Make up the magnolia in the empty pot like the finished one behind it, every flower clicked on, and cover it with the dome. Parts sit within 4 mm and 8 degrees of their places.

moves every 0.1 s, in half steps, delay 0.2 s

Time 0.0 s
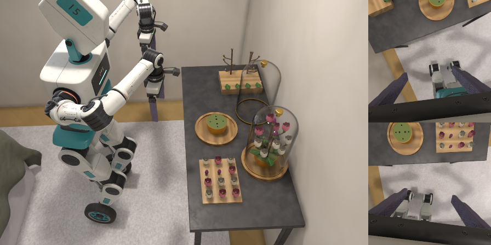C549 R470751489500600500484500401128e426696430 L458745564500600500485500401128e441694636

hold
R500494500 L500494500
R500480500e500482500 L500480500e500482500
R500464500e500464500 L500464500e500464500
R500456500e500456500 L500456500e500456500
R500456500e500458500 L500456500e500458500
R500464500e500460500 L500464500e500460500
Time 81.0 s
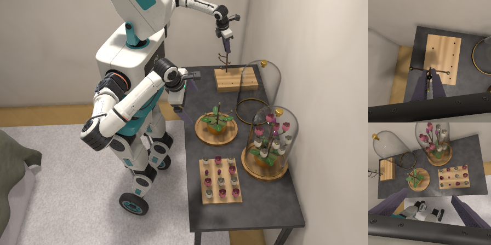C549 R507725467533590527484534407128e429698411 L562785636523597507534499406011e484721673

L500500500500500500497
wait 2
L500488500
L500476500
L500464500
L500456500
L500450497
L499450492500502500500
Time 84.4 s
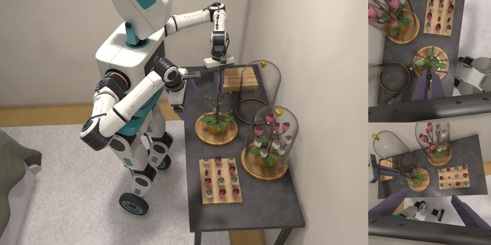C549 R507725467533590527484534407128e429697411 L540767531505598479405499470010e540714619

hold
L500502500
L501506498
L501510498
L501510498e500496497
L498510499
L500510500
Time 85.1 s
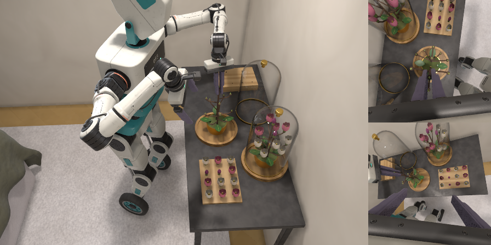C549 R507725467533590527484534407128e429697411 L540769531506598479405499470010e541715619

L500512500
L500510500
L500510500
L500512500
L500512500
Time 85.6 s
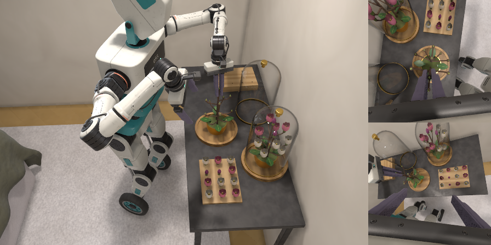C549 R507725467533590527484534407128e429697411 L540772531506598479405499470010e541715620

L500512500
L500510500
L500510500
L500512500
L500512500
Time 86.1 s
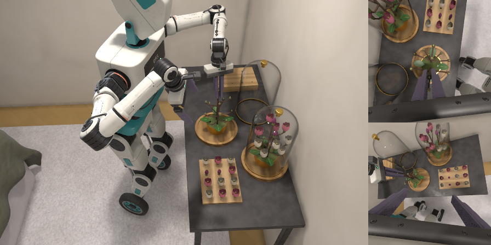C549 R507725467533590527484534407128e429697411 L540775531506598479405499470010e541717620

hold
L500502500
hold
hold
L500500500500500500515
L500498500
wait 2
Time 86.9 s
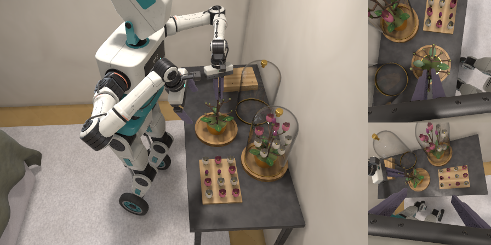C549 R507725467533590527484534407128e429697411 L540777531506598479405499470010e541718620

hold
hold
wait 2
R512506501499502502500 L499490502
R525514504497504500490 L499474502
R544526505494508501500 L502454501
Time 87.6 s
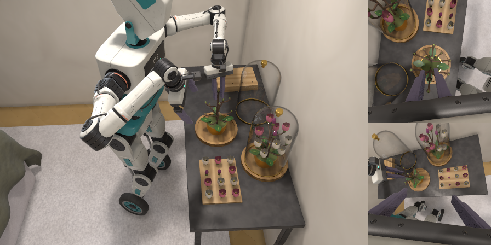C549 R507725467533590527484534407128e429697411 L540777531506598479405499470025e541718620

R559540505493512502479 L502438501500500500503
R569564505492514504500 L498428509500496500500
R571586506491516506487e561496516 L496428519500492503517
R566600505489518504500 L492438544498480506500
R562604504489518504489 L487448568493466510518
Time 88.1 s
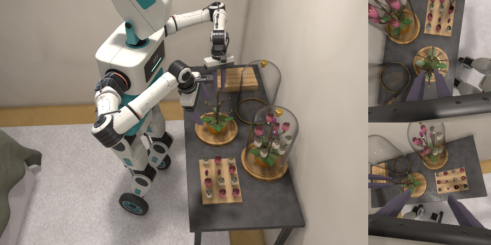C549 R520735468532593520475529407107e440696413 L540763532506598479405499469027e540712620

R558608506488518506500 L482450587492456511500e457486590
R556608505488520506489 L482450597490452513518
R553610503491520506500 L481450601489450512500
R550612503491518506489e571528536 L481450601487450510518
R548614503490518507500 L481448601488450509500
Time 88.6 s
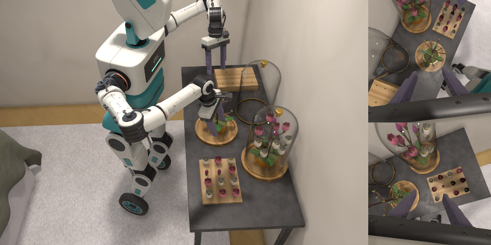C549 R536763470528596504458516411074e459699420 L536748551506596474421489440078e530708639

R543614503490518507489 L481448601488450509516
R540616500490518507500 L482450600487452508500
R536612499492518507494 L486452595488454506511
R527598500494516505500 L487458583489460504500
R520580500495512504500 L491466566490468503504
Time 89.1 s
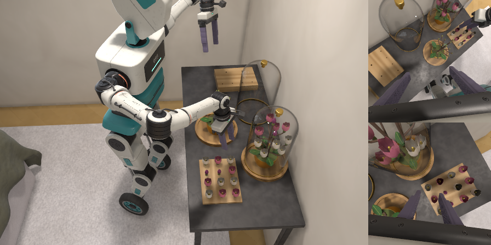C549 R549795471520598491442505418052e479710431 L531734578513593466458474413112e508712663

R512556501 L493478545494476501500
R503536500 L495486529497486500500
R500518497 L498492513499494502500
hold
hold
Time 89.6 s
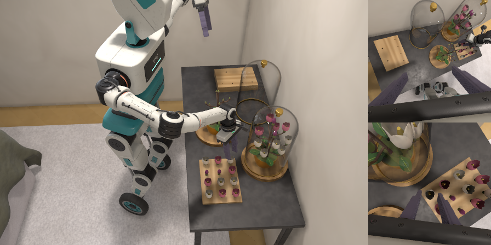C549 R553814471515598486435499424046e486721440 L528725594522590463483466408127e495717670

hold
R500508500
R500520500500500500495
R500536500
R499544502
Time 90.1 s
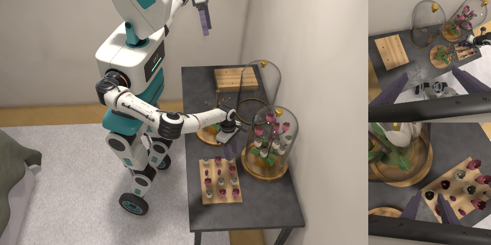C549 R554815471516598486436500424046e486722439 L528725595521590463484466407127e495717669

R500536500
R498526499500500500496
R500514500
R500508500500500500496
hold
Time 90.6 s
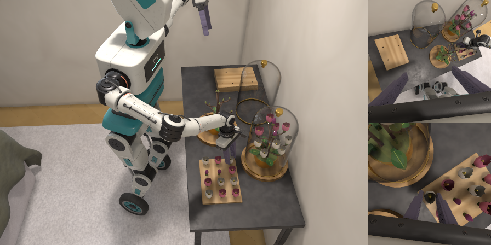C549 R553824471516598486436500424037e487727441 L528725595521590463484466407127e495717669

R500502500500500500496
hold
R500502500500500500496
hold
R500502500500500500496
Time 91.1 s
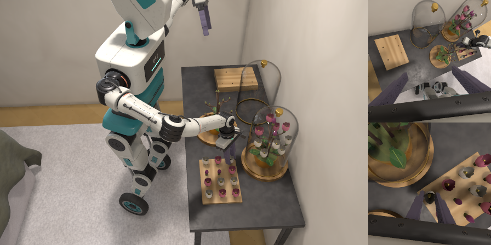C549 R553825471516598486435500424031e487727441 L528725595521590463484466407127e495717669

R500500500
R500490500500500500496
R500474500500500500505e500478497
R500448500 Le501502498
R496432502500500500505
R478434509
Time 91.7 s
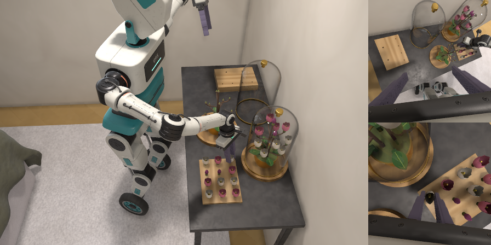C549 R553821471516598486436500424026e487725441 L528725595521590463484466407127e495717670

R460440520
R435452533502500501505
R415460546e482458484
R413460562e491460496
R421452575499500502500
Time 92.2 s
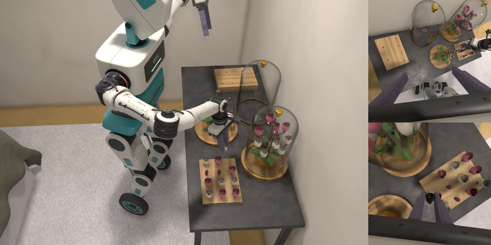C549 R542805477517598487436501423024e483715435 L528725595521590463484466407127e495717669

R435446586
R451444588
R479448584
R508454576
R527464563
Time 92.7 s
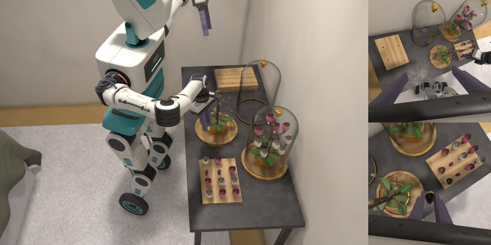C549 R525791498517598486436500423024e484704440 L528725595521590463484466407127e495717669

R533478550
R527504530
R515526516 L500500500
R506534505
R502528501
